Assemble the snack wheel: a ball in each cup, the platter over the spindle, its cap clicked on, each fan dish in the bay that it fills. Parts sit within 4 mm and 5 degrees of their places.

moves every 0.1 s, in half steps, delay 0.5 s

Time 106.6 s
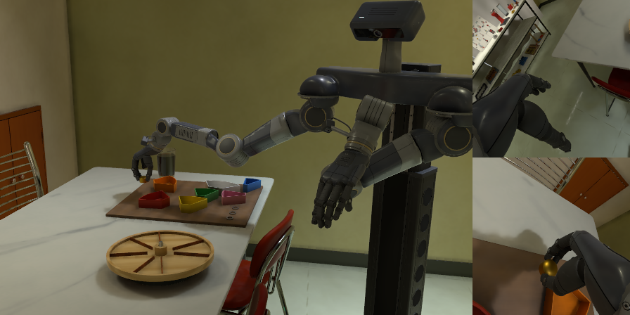C514 R412635715500600500413500550024t515527624i524565625m505567625r490542556l478542551e498594658 L554592510500600499571500571096t515512623i521394624m504394625r488393622l472396602e572595579

R530490403500488500500t502531488m501484493r500501500
R530496401500488500500
R528498401500488498500
R528498403500488498500
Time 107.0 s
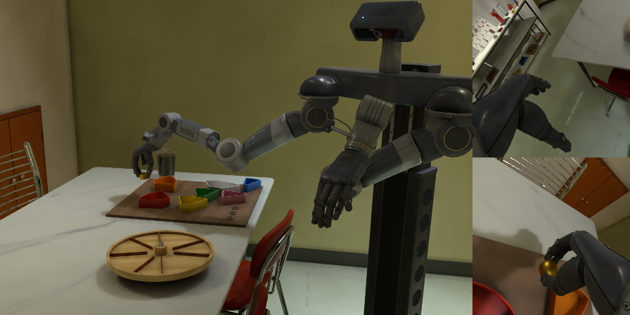C514 R415627704500600500411499546024t515527624i524565625m505567625r490542556l478542551e500599648 L554592510500600499571500571096t515512623i521394624m504394625r488393622l472396602e572595579

R530498403498488500500
R530500401498488500500e535520453
R528498401500486498500
R528498401500488498500
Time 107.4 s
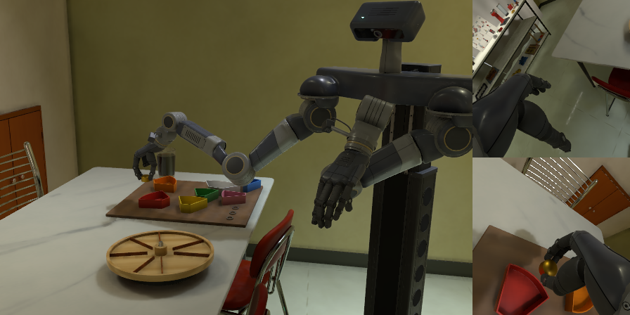C514 R421626683499600501407499537024t515527624i524565625m507567625r490543556l478542551e506607635 L553592510500600499571500571096t515512623i521394624m504394625r488393622l472396602e572595579

R530498403498488500500
R530498403498488500500
R528498401500488500500
R528498401500488500500
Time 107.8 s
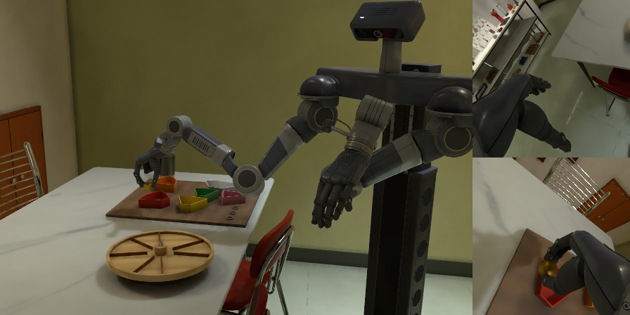C514 R427626661499600501404499528024t514527624i524565625m507567625r490543556l478542551e514612625 L553592510500600499571500571096t515512623i521394624m504394625r488393622l472396602e572595580

R528498403500488500500
R530498403500488500500
R530498401500486500500
R528498401498486500500
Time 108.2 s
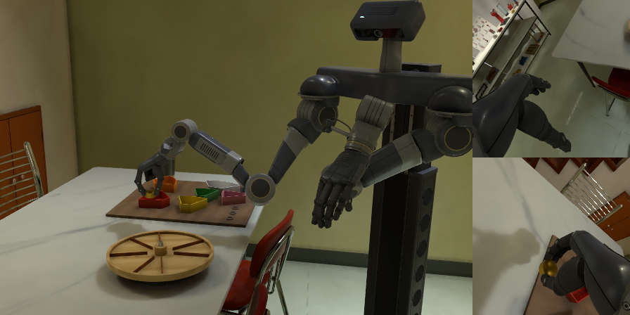C514 R432626639499600500402499519024t514527624i524565625m507567625r490543556l478542551e523616618 L553592510500600499571500571096t515512623i521394624m504394625r488393622l472396602e572595580

R528498403498488498500
R528498403500488500500
R530498403500488500500
R530498401500488500500e517490470
